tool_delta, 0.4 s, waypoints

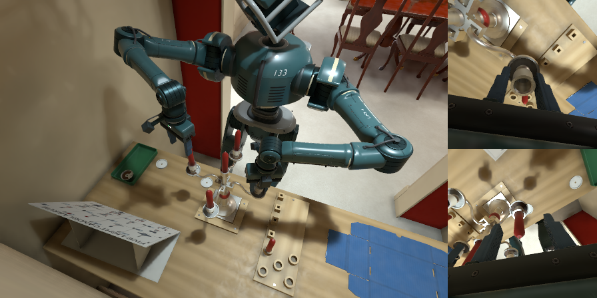R -134 600 515, 0 100 0, -74 0 68, 66. L 131 724 431, -3 100 1, 100 3 8, 38. Base. Camera 961, 1 77 64, 100 -1 0

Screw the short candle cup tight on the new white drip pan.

R500500500 L500500499500501397500 B500500500
